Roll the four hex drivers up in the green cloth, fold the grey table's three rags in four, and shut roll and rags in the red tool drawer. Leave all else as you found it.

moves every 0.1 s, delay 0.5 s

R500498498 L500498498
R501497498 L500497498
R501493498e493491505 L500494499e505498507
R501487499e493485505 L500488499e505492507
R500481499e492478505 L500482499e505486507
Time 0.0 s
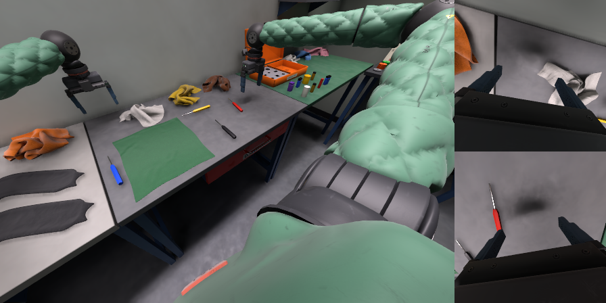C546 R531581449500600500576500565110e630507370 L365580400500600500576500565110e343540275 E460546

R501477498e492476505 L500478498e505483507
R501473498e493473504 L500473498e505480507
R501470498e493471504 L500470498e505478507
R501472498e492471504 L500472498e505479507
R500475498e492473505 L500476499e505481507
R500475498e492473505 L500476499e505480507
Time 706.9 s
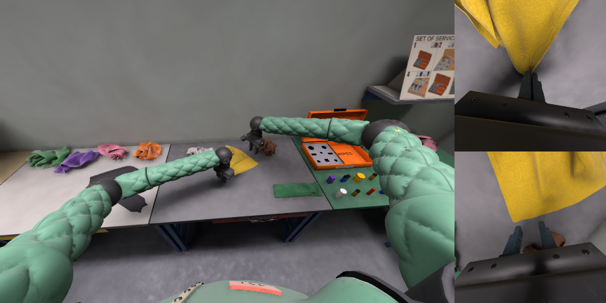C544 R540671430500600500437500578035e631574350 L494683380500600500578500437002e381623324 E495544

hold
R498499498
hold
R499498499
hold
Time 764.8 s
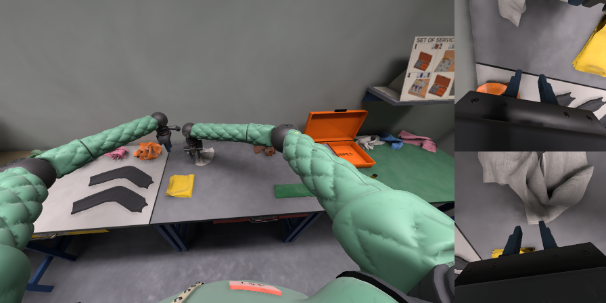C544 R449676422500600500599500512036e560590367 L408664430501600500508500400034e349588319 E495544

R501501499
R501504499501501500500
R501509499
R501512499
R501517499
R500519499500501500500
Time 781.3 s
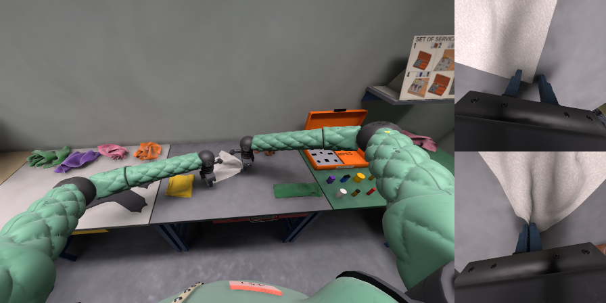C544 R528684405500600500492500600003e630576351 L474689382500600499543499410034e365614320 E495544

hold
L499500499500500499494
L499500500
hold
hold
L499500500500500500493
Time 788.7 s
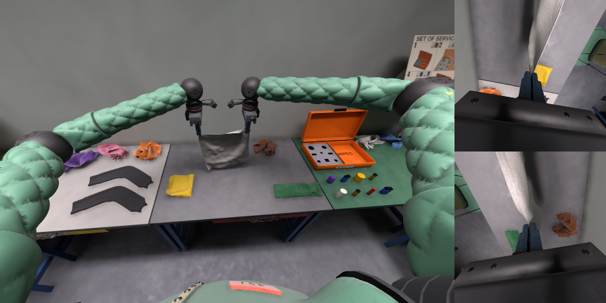C544 R525612408500600500491500600003e637541350 L465611403500600499508499400002e360574335 E495544

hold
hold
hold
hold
R499500497 L500500497
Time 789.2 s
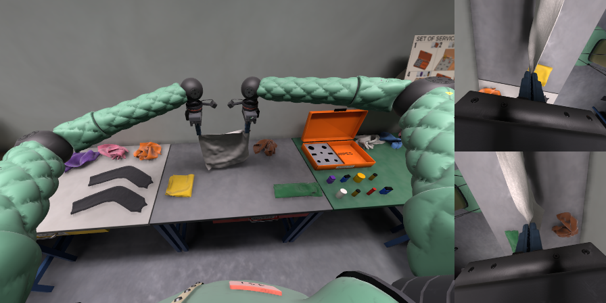C544 R525612408500600500491500600003e637541350 L465611403500600499508499400002e360574335 E495544

R500502495 L500501495
R500506491501501500500 L500502490501500500500
R501510487502501500500 L500504487502500500500
R501513483502500500500 L500507484502500500500
R501515481503500500500 L501510481503500500500
R501515481503500500500 L501512481503500500500
R501516482503500500500 L501513481503500500500e496507494
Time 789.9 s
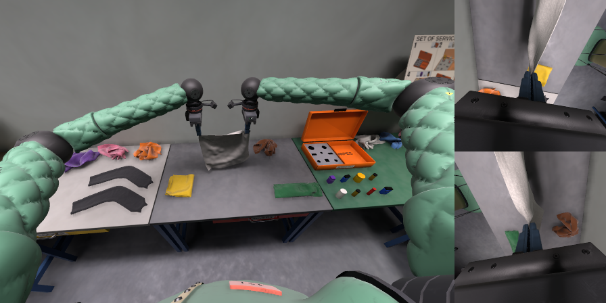C544 R525613407500600500491500600003e638542349 L465612402500600500508500400002e359575334 E495544

R501517481504500500500 L501515482504500500500
R501516481504500500500 L501517482504500500500
R501516482504500501500 L501518481504501501500
R501517482503500501500 L501517481504501501500
R501518482503500500500 L501517483503500500500
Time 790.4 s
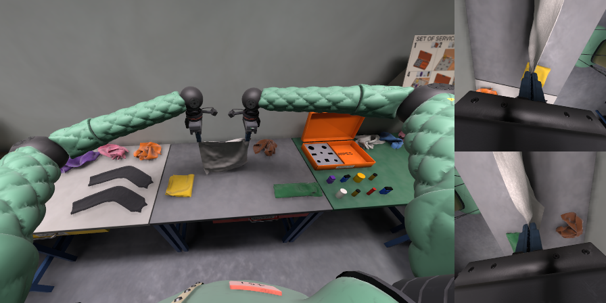C544 R526620399499600505492495600003e641546347 L466617394500600504508504400002e356578330 E495544

R501518483503500500500 L501519483502500500500
R500518483503500500500 L500519483503500500500
R501518483503500500500 L501518483503500500500
R501517483503500500500e501510499 L501517482503500500500
R501517481503500500500e501509499 L501517481
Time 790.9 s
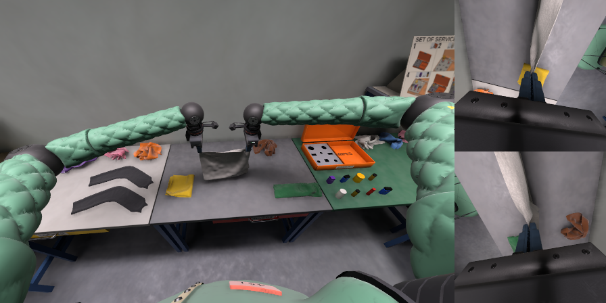C544 R526630390499599511492489599003e645551344 L467627385499599511508511401002e352583326 E495544

R501516479501500500500e500511499 L501517480
R501516477e501510499 L501517477
R501516475499500500500 L501516475499500500500
R501516474499500500500 L502515474
R502515475498500500500 L502515475499500500500
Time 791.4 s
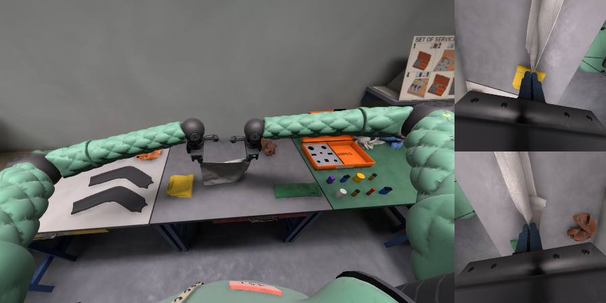C544 R527640382499599516492484598003e647556343 L467637377499599516508516402002e350589322 E495544

R502515478 L502515477499500500500
R501515482499500500500 L501515482e500507496
R500516486498500500500 L501516487498500500500
R500515494494500499500 L500516494494500499500
R500516501490500499500 L499516501489500499500
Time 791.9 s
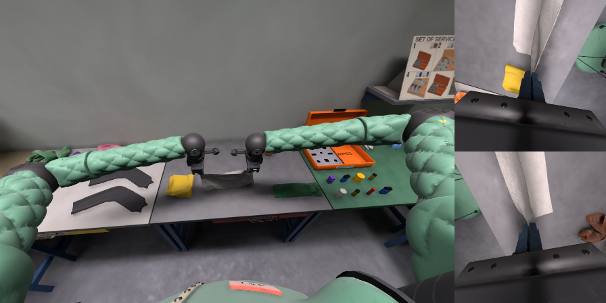C544 R528649370498599516492484598003e649561341 L468645365499599515508515401002e349594318 E495544

R499516508486500499500 L498515508486500498500
R498515513485500499500 L499514513485500498500
R497512516487500499500e482503514 L498513515487500499500
R498510516490500499500 L498511516490500499500
R498508517491500499500 L498509517492500499500
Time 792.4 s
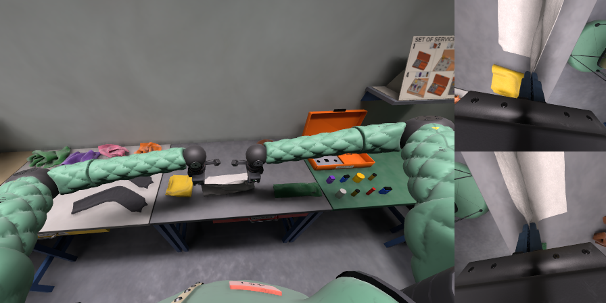C544 R528657364499600509492491599003e647566341 L469654359499600509508509401002e349598317 E495544

R498507518492500499500 L498508519492500499500
R498506519492500499500 L498506519492500500500
R498505517493500500500 L498504517493500500500
R499503513495500500500 L499502513495500500500
R499501507497500500500 L499501508497500500500
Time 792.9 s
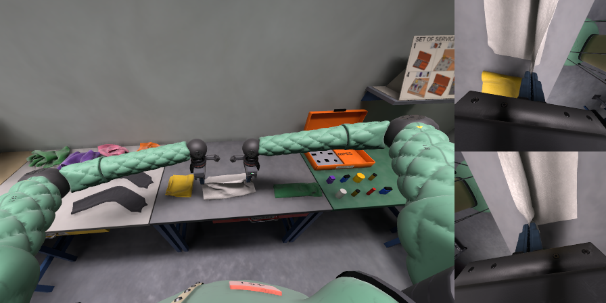C544 R528665371501599487492513599003e641567346 L468662366502599486508486401001e354600319 E495544

R499499502
hold
hold
hold
hold
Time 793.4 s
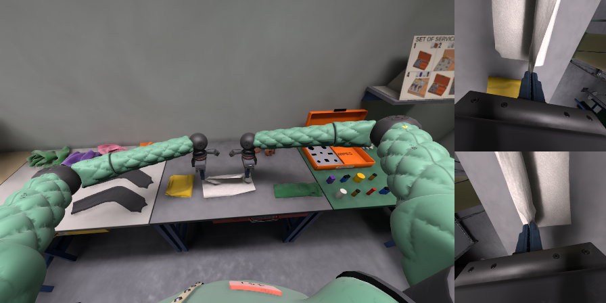C544 R527668380502597475492525596003e636570349 L467665375502597474508474404001e359601323 E495544

L499500500
hold
hold
hold
hold
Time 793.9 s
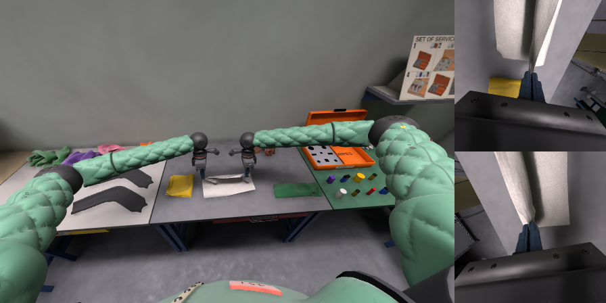C544 R527668381502597474492526596003e636570349 L467665376502597474508474404001e359601323 E495544

R501499501499500499500 L501500500499500499500
R502500503498500499500 L502502501498500499500
R504502505497499500500 L503505504497500500500
R506504508495499500500 L504507506495499500500
R508506510494499499500 L505510508494499499500
R508507511493499499500e486505508 L506511509493499499500
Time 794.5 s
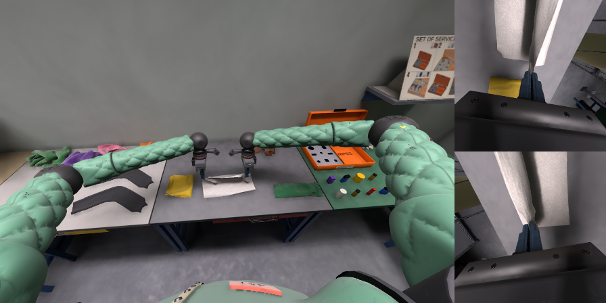C544 R527668381502597474492526596003e635570349 L467665376502596474508473404001e359601323 E495544

R507509511493499499500 L505512509493499499500
R505509511493499499500 L503512508493498499500
R503510509493498499500 L502513508493498499500e519506510
R501509508493498499500 L500513508493499500500
R499511508493499499500 L500513508494500500500
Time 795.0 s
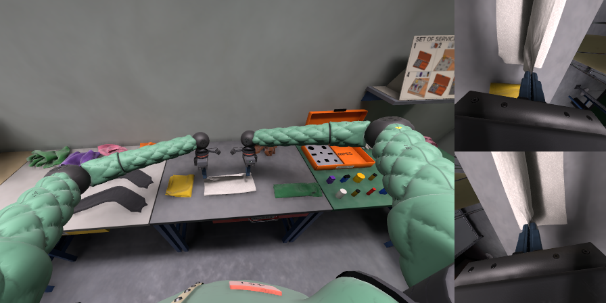C544 R531671385503594465491535593003e633571350 L470670379504594465509465407001e365604326 E495544

R499512508494500499500 L499514507494500499500
R499513508494500499500 L498514507494500499500
R499514507494500499500 L498514506494500499500
R499514505495500499500 L499512506494500499500
R499511504496500499500 L499511505495500499500
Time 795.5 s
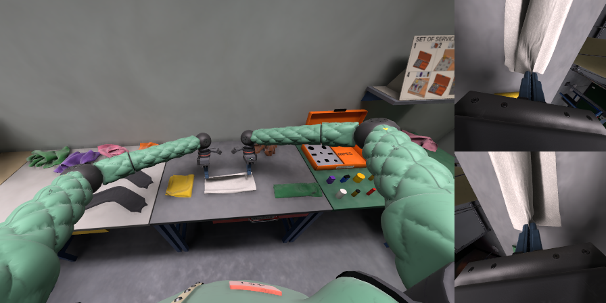C544 R532677391505588454489547588003e626576353 L471677384505588453510453412001e372607329 E495544

R499508503497500499500 L499507503497500500500
R499505501498500500500 L498504501
R499501499499500500500 L499501500499500500500
hold
hold
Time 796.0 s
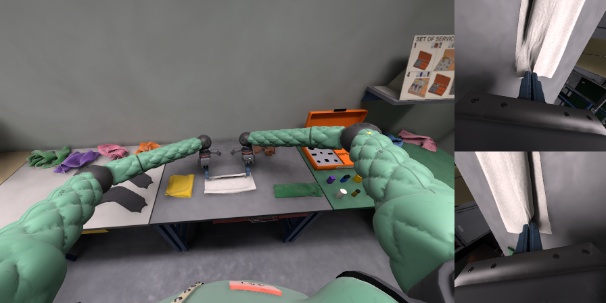C544 R532684394506583445490555583003e619582355 L471685388507582444509443418001e378611331 E495544

hold
hold
R500497498 L499497498501500500500
R500495497502500500500 L499494497502500500500
R500491495504500500500e501494501 L500490495504500501500
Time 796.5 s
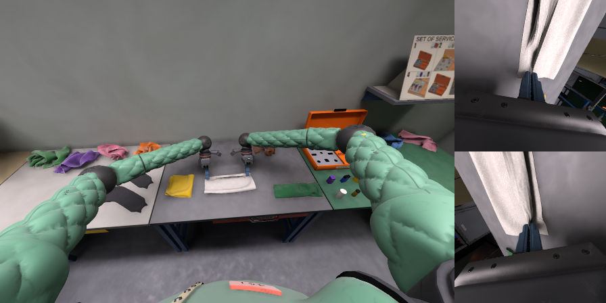C544 R532686395506582443490557582003e618583356 L470686388507581442509442419001e380611331 E495544

R500488492506500501500 L500487493506500501500
R499485490507500501500 L500484491507500501500
R500484489508500501500 L500482489508500501500
R499483490508500501500 L501482489508500501500
R500484489508500501500 L501483488508500501500
R500485489508500501500 L501483488508500501500
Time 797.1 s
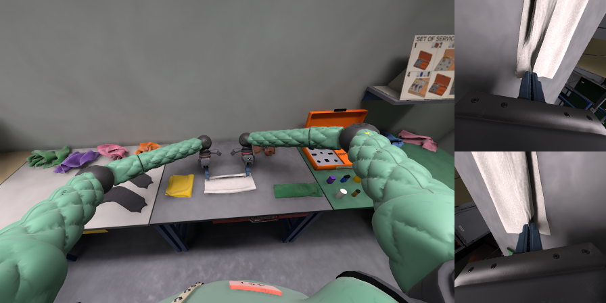C544 R532684393506585447490553584003e621580355 L470683387506584447510446416001e376610330 E495544

R500485489508500501500 L500483488508500501500e490491498
R500485488508500501500 L500484487509500501500
R500485487509500501500 L500484487509500501500
R500486487508500501500 L501484487508500500500
R500485488508500501500e507491497 L501483487508500501500
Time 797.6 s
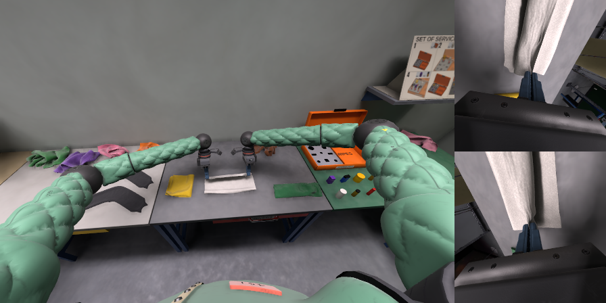C544 R532676388504592460489540591003e630574351 L471675382505591460511459409001e369606327 E495544

R501485488507500501500 L500484486507500501500
R501484487507500501500 L501484485507501501500
R501485486507500501500 L501484485506500500500
R500484487507500500500 L501484484506500500500
R500486486506500500500 L500484484506500501500
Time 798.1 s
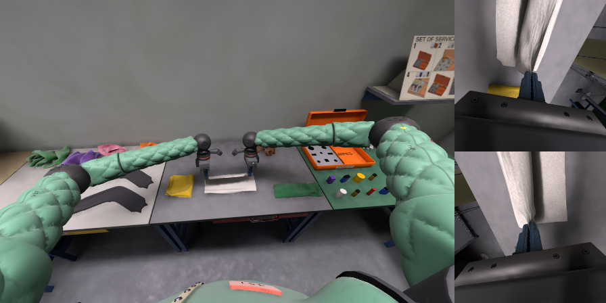C544 R532669383503597474489526596003e637569348 L471667376503597474511474404001e362602325 E495544

R500487486506500501500 L500486483507500501500
R501489485507500501500 L501488483507500501500
R501491484507500501500 L501491482507500501500
R501494481506500500500 L501494481506500501500
R501498480505500500500 L501498479505500500500
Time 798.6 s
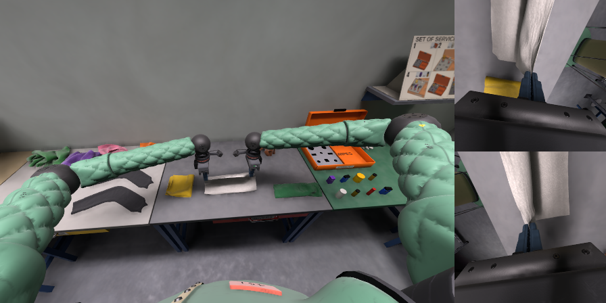C544 R533662377502599486489514598003e644565344 L472659369502599485511485402001e357599323 E495544

R501501481504500500500e504501497 L501501480503500500500
R501504483e501502499 L501504483502500500500
R499507493498500500500 L500508493498500500500e502502501
R499512503493500499500 L499512503494500499500
R498513511491500499500 L498514511491500499500
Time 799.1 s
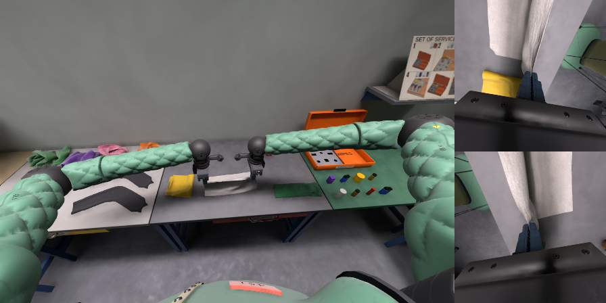C544 R533659369500600497489503599003e649564340 L473656360501600497512497401001e353599320 E495544

R498514513491500499500 L498516513490500499500
R498512512492500499500 L498513513491500499500
R499511511492500499500 L498511512492500499500
R499510511492500499500 L498510512492500499500
R498509512492500499500 L498510513492500499500
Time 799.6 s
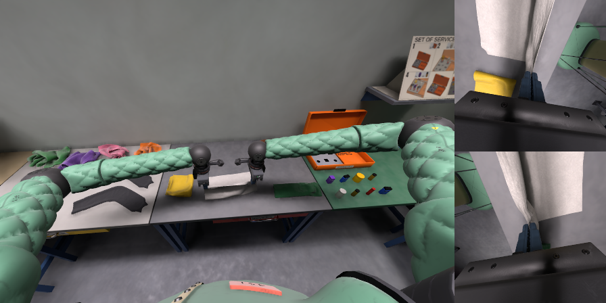C544 R533664367501600491489509599003e647565342 L473661358501600491512491401001e354601320 E495544

R498509513491500499500 L498511514492500499500
R498509513492500499500 L499510514492500499500
R498508512492500499500 L499509513492500499500
R499506510494500499500 L498507511493500499500
R499503506496500499500e485504509 L499504507496500499500
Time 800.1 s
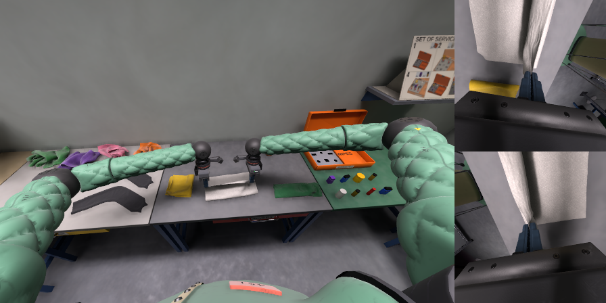C544 R533670374502597476489524596003e641569345 L472668365503597475511475404001e358603322 E495544

R499501503497500499500 L499501504498500500500
L499500501499500500500
hold
R500499499
hold
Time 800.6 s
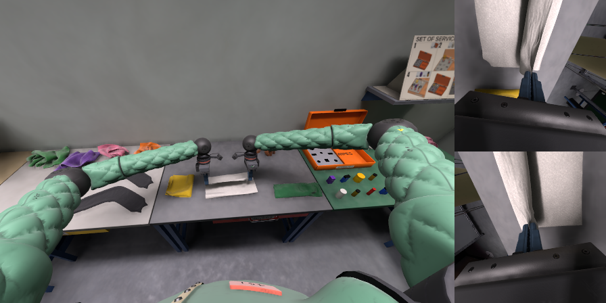C544 R532675379504593464489536593003e635572348 L472673371505593463511463408001e363606324 E495544

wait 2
R499499500499500500500 L499499501
R499500502 L499501502499500500500
R500503505497499500500 L499503506497500499500
R500505508496499499500 L499505508495500499500
R499506511494499499500 L499507511494500499500
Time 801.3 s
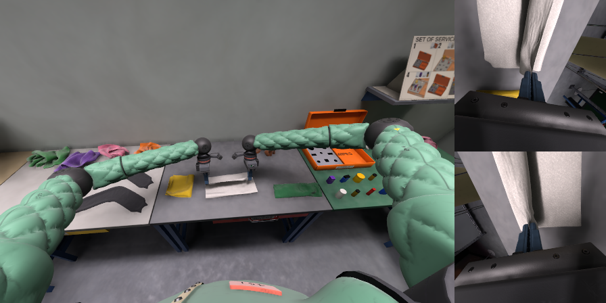C544 R532675380504593463490537592003e634572349 L472673372505592462511462408001e364606324 E495544

R499506513494499499500 L499508513494499499500
R500507513493499499500 L498509514494499499500
R499507513494500499500 L498509513494499500500
R499507513494500499500 L498509512494500500500
R499507513495499499500 L498509513495500499500
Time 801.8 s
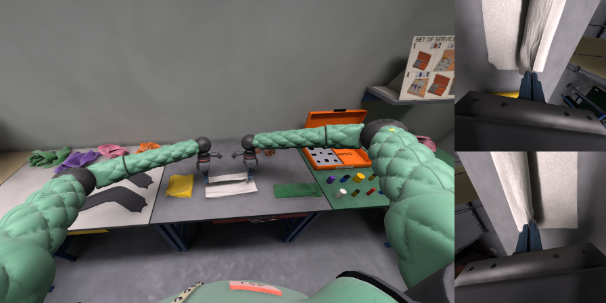C544 R532678384505590457489543590003e630575351 L472676376506590457510456411001e367607326 E495544

R499508513496499499500e476510510 L498509513496500499500
R498507513497500499500e476509510 L498509513497500500500
R498507513498500499500e478510508 L498509512497500500500
R499506511498500500500e481509506 L499507511
R499504507 L499505507499500500500
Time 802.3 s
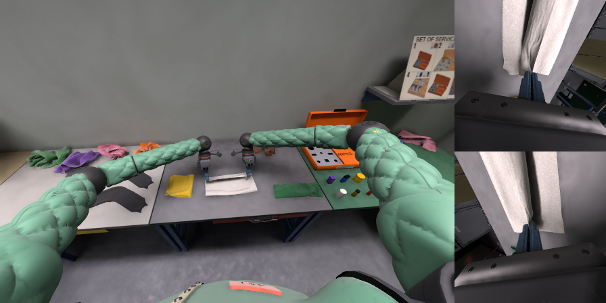C544 R532682391507585447489553584003e622579354 L471681383507584447511446416001e374610329 E495544

R500501504 L499502504
hold
L499499499500500500500
L499499499
hold
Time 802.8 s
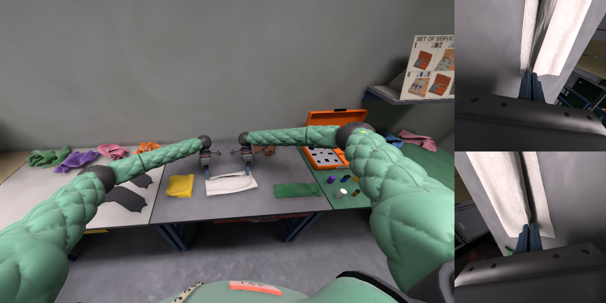C544 R532686397507582444489557581003e616581357 L470685389508582443511442419001e380611331 E495544

hold
R500497499499500500510 L500497499500500500510
R500495500499500500521 L500495499500500500522
R499494501 L499494500
R499494502500500500527 L498494502500500500519
R498494504 L498494505e510496508
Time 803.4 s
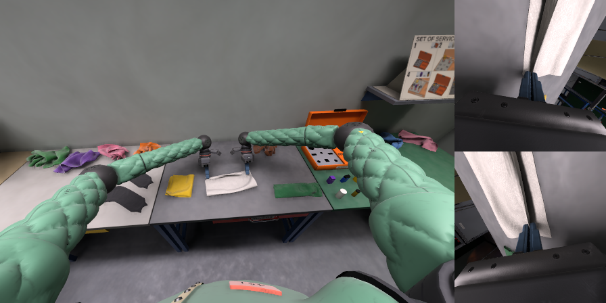C544 R532686398507582444489557582003e615581357 L470686390508582443511442419001e380611332 E495544

R498494507500500500507 L499494507500500500507
R497494509 L498495509
R497496510 L498496510
R497497511 L497497511
R498498510 L498498510
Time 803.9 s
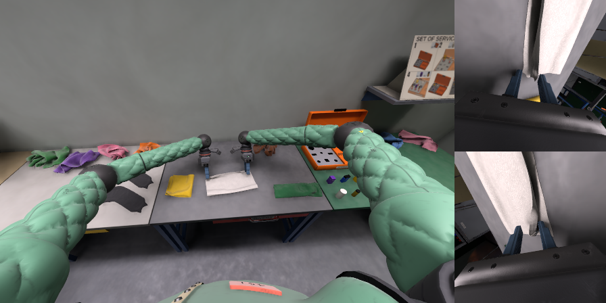C544 R532684399507582443489558581038e615581357 L470684391508582443511442419037e380610332 E495544

R499498505 L498499505
R499498501
hold
hold
hold
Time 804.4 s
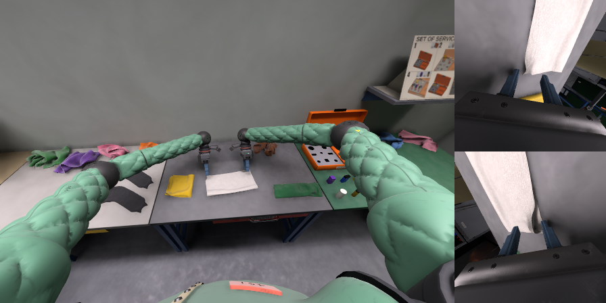C544 R530683404507582443489558581045e612581359 L469683396508581442511442419044e383608335 E495544

R500498500501500500500 L500497499501499501500
R500496500502500500500 L500495499502497502500
R500493502504501500500 L499492498503494503500
R501491503505501500500 L499490497504492505500
R502489504505501500500 L500488496505490506500
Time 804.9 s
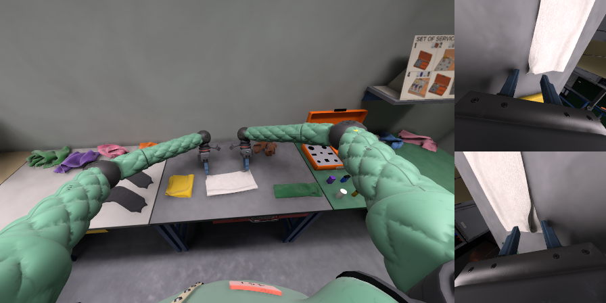C544 R530683405507582443489558581045e611581359 L469683397508582443511442419044e383608335 E495544

R503488505506501501497 L500487496506488507500
R503488505507501501500 L499487496507487508500
R505488505507502500500e502493501 L500488496507487508500e494493500
R505488505507502500500e502492501 L500489495507487507500e495493501
R506488506507501501500 L499490495506487507500
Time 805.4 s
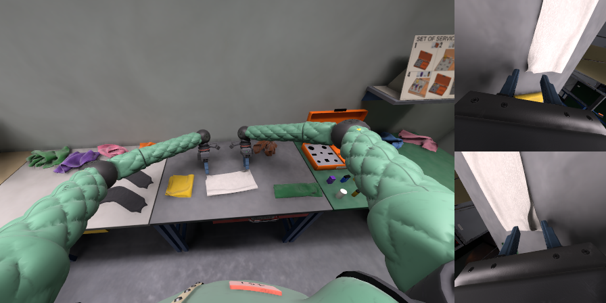C544 R531681406507585447490553584045e614578358 L469680396508585447521447418044e379607334 E495544

R505489505507501501500 L499492495506487508500
R507489506506501501500 L500493495506487507500
R507489505506502500500 L500496494506487506500
R508490505506503500497 L500497493506486505500
R508490504506503500500 L501499492505486504500
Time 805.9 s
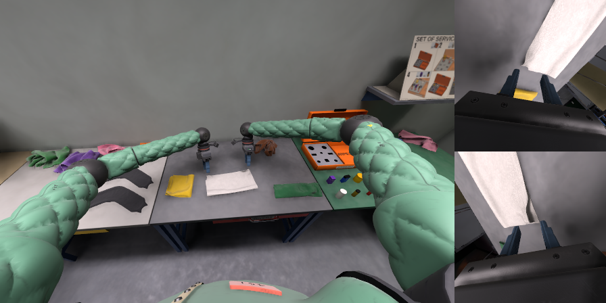C544 R533675410504590457491543590042e620573357 L469675395507591460546461420044e372603332 E495544

R509490505505503500500 L500499493504485503500
R509490505505504500500 L501499493503485503500
R511490505505504500500 L501499493503484502500
R513490505506504499500e505495498 L501500491504484502500
R514490505506504499500e505494498 L500500491504484502500
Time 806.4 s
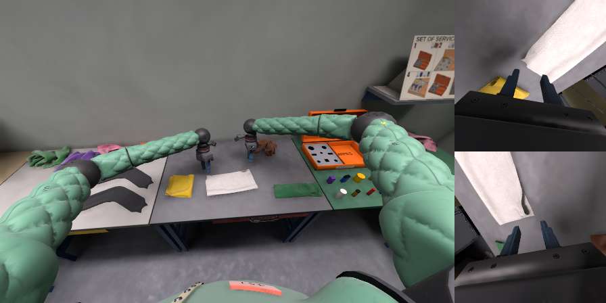C544 R537671413502595468494532594039e627569354 L469673392504596471568476431044e368602329 E495544

R515490504505504500500 L501499491504485502500
R516490505505504500500 L501500491504485502500e498504496
R516490505505504500500 L501501490504485502500e497503496
R517491505505503500497 L501501490504485502500
R519491505505503500500 L501501490504484502500
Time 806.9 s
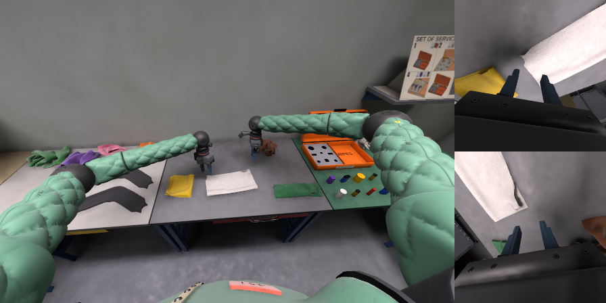C544 R542666416501597477500523597039e633565351 L470673389507597479585483451044e364604325 E495544

R520491505505504499500 L501501490503484502500
R520492505505504499500 L501501489503484502500
R521492505506504499500e508497494 L501502489504484502500
R522492505506504500500e508497494 L501502488504485502500
R522492504505504500500e508496494 L501502489504485502500
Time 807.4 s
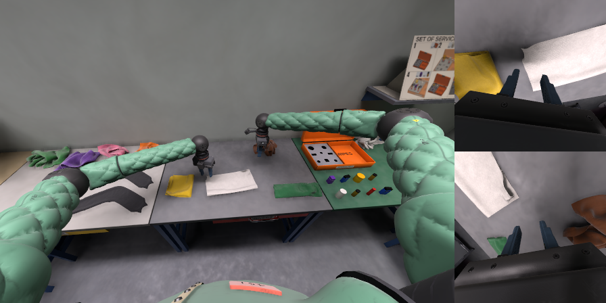C544 R551662419499599485507515599038e641562346 L471674385508599488596489475044e361606322 E495544

R521493504505503500500e507500494 L501503489504486502500
R518493504504503499500 L501503491503488502500
R513495502503502499500 L500502493502491502500
R507497501502501500500 L500501495501495501500
R503497500
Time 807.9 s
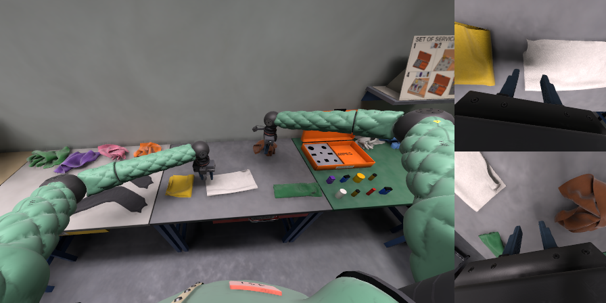C544 R562659422499600495514505599036e648559341 L471676380506600496600494502044e359610318 E495544

L499499498
hold
hold
L500501499
L500503499
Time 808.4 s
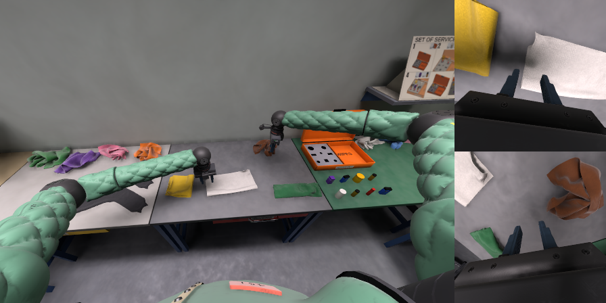C544 R569658424500600500518500598036e652559337 L472677377504600501598496518044e359612316 E495544

L500508500
L500513500
L500518500
L500519501
L500518501
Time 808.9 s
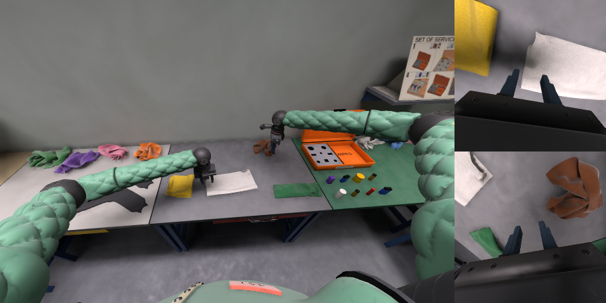C544 R570658424500600500518500598036e652559337 L472678377504600501598496518044e359613316 E495544

L501515500
L501511499
L500506500
hold
L499503500
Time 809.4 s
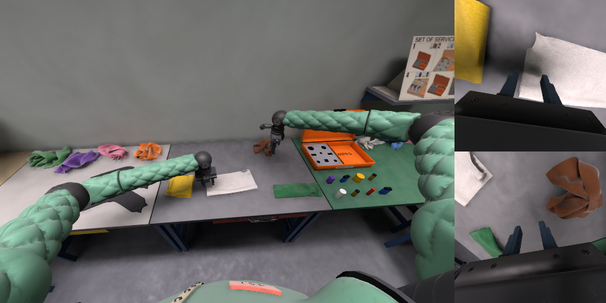C544 R570658424500600500518500598036e652559337 L472687378504600501598496518044e361616315 E495544

hold
hold
L500503500501500499496e503501504
L501503500501500499492
L502503500
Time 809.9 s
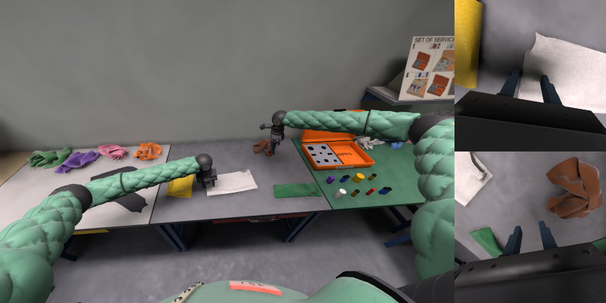C544 R570658425500600500518500598036e652559338 L473690378503600501598497518044e362618316 E495544

L503503500500500500492
L504503500
L502503499500500500497
L502503498
L501503498500500500497
hold
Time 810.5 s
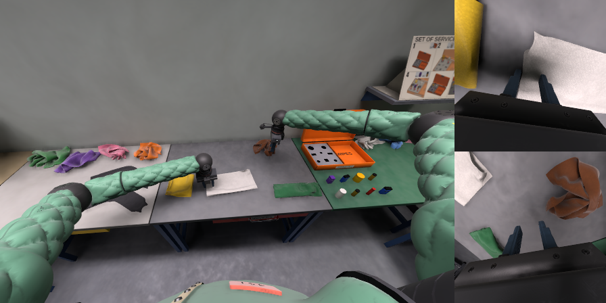C544 R570657425500600500518500598036e652559338 L473689378504600501598496518030e363617317 E495544

L501503498500500500497
L502503499
L502503499500500500496
hold
L501503498500500501496
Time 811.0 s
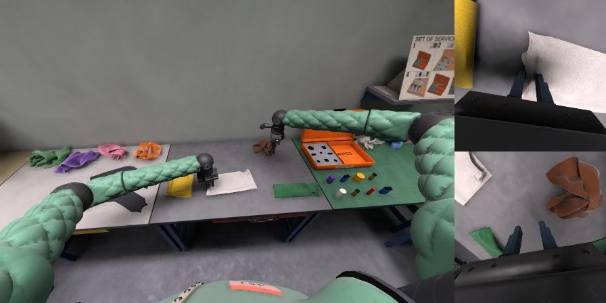C544 R570657425500600500518500598036e652559338 L474689378504600501598496518022e363617317 E495544

L501503499
L501503499500500500497
L501503499
L501503498500500500496
L502503499
